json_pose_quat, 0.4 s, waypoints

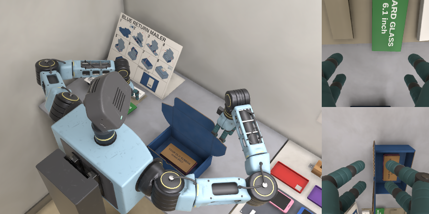R 463 -185 272, 1 10 -99, -100 2 0, 30, tips 19 -23 131, 19 23 131, -19 23 131, -19 -23 131. L 419 321 107, 0 -1 -100, 100 -4 0, 96, tips 19 56 131, 19 -56 131, -19 -56 131, -19 56 131. Base. Camera -309 -546 1410, 48 43 -77, 66 -75 0
{"right": {"position": [0.463, -0.185, 0.272], "rotation": [0.038, -0.700, 0.712, 0.035], "gripper": 0.030, "thumb": [0.019, -0.023, 0.131], "index": [0.019, 0.023, 0.131], "middle": [-0.019, 0.023, 0.131], "ring": [-0.019, -0.023, 0.131]}, "left": {"position": [0.419, 0.321, 0.107], "rotation": [0.002, 0.720, 0.694, -0.004], "gripper": 0.096, "thumb": [0.019, 0.056, 0.131], "index": [0.019, -0.056, 0.131], "middle": [-0.019, -0.056, 0.131], "ring": [-0.019, 0.056, 0.131]}, "base": [0.000, 0.000, 0.000]}

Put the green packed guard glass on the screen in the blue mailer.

{"right": {"position": [0.463, -0.184, 0.272], "rotation": [0.037, -0.701, 0.712, 0.034], "gripper": 0.029, "thumb": [0.019, -0.022, 0.130]}, "left": {"position": [0.448, 0.423, 0.101], "rotation": [0.002, 0.724, 0.690, 0.000], "gripper": 0.097, "thumb": [0.019, 0.057, 0.131], "middle": [-0.019, -0.057, 0.131], "ring": [-0.019, 0.057, 0.131]}}
